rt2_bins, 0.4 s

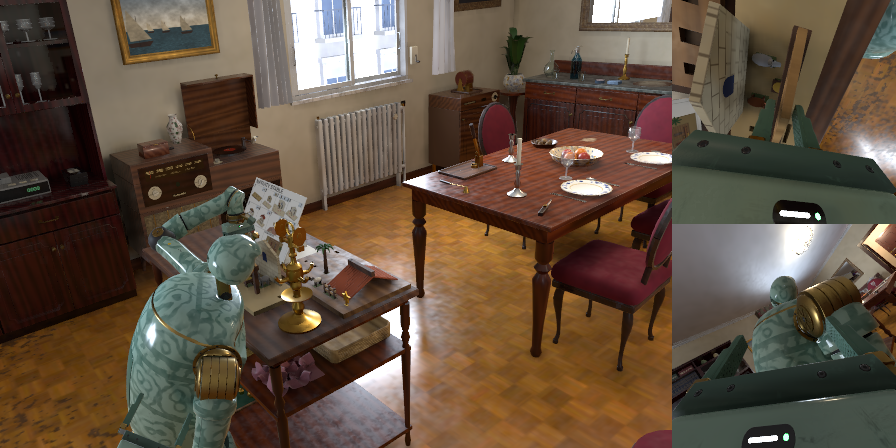R 47 -318 951, 48 72 51, 84 -20 -51, 110. L 256 553 928, 4 -8 -100, -89 -45 0, 25. Base. Camera 294 -1429 1814, 15 91 -38, 98 -19 -7

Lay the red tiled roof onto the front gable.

0 128 128 128 128 128 128 0 139 127 164 121 128 128 196 128 128 128
